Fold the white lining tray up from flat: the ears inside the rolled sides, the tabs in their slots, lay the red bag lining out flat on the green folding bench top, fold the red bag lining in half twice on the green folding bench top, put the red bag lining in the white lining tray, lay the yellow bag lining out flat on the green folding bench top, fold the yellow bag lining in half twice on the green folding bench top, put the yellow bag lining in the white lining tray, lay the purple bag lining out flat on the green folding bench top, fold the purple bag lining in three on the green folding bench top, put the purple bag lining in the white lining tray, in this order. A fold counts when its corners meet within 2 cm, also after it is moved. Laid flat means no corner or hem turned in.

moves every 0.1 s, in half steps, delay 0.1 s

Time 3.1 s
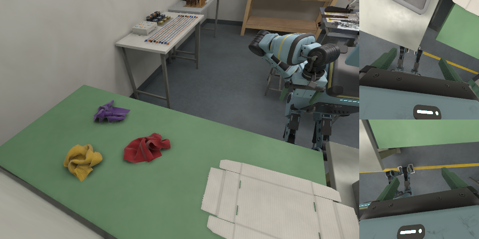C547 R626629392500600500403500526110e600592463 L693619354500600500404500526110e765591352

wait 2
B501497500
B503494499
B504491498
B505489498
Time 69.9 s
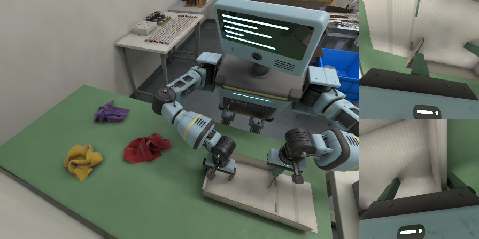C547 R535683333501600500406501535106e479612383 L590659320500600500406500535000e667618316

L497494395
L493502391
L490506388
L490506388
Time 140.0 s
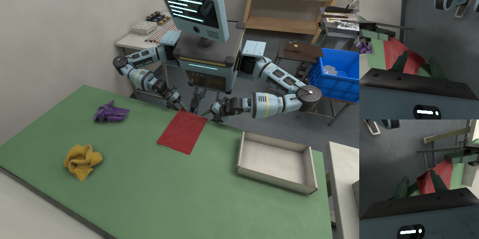C547 R500686441564571471565429471053e401633500 L530685425436571529565571471056e641630399

R510482499 L487482510
R501482501500500500481 L498480504499500501480
R494488503 L504486499
R491494503500500500490 L507492496500500500475
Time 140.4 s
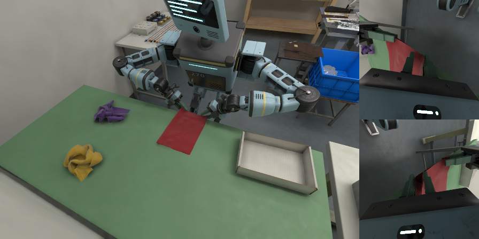C547 R501682441564571471565430471020e401632497 L527681426435571529564571471022e638628396

R490498501500500500490 L507496493
R490498501500500500494 L507498493
R492500500500500500495 L509504492
R494502500 L507506493
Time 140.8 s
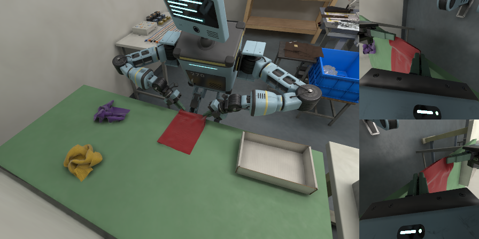C547 R500682441565571471565429471003e401631499 L529680425435570530564571471002e640628397

R494502500
hold
hold
R493492496509512489500 L502494490514488498500
R492478488519524474500 L496482484531476501500
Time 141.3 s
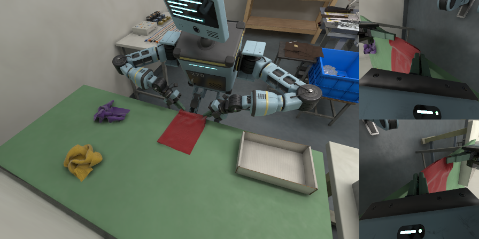C547 R500682441565570471564429472003e401632499 L529680425435570530563572471002e640628398

R489462480532538456500 L489464477555462503500
R484448471544546442500 L485450470572454503500
R480440461553546436500 L479442460582452502500
R476438454557544435500 L473438451586454501500e505510506
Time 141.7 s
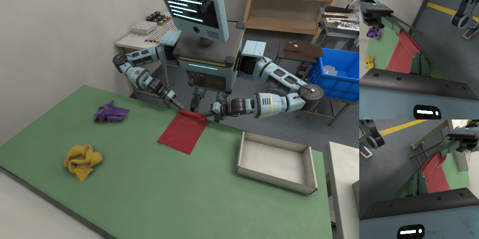C547 R497673436578553467525426438002e399633507 L526671420424553537563574522002e645631401

R472436444560540435500 L471438443588460497500e496510498
R466436438563538435500 L468438437589464495500
R465436431567532437500 L464438430592468490500e476532489
R461440427571528441500e508524473 L461442424590472484500e465544486
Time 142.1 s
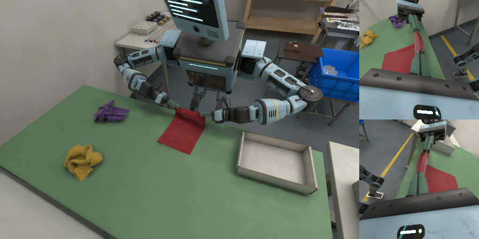C547 R492661425587532463479456413002e400636508 L520660409414532541551544573002e643633400

R460456422576526450500e512528464 L460460422587474476500e457544483
R460482425582524458500e514522459 L461482424584476464500e451532480
R464502427586526469500e511496451 L464502427581474454500e447504473
R467518430590526476500e509472445 L464518430577474447500e447474470
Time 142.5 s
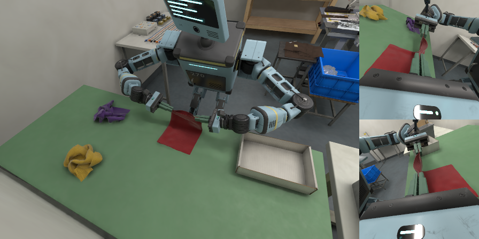C547 R482652407589522460455529416002e402640498 L511651391411522541534472590002e631640395

R469528435590528484500e509454442 L468530434571472444500e446456469
R471536440587530490500e512448442 L472538438564470440500e444462473
R476542448579532497500e514444445 L477542447554468441500
R479540457571530502500e519448447 L481540457544468445500
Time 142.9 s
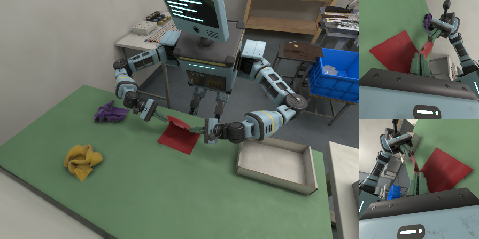C547 R476659393584539461447576461002e405629485 L504658377416539538495424565002e619633389

R484532468555524506500 L488532467532474456500
R489524480538518505500 L492524477521482469500
R495512491518510502500 L497514489510492485500
L500504497503496494500
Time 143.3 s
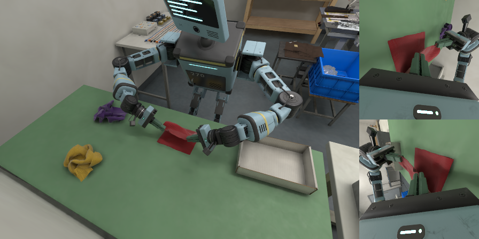C547 R474665387577553465442581497002e408624479 L502664371423553535465418546002e613627387

R499502501501500501500 L501500499
R499500501
hold
hold
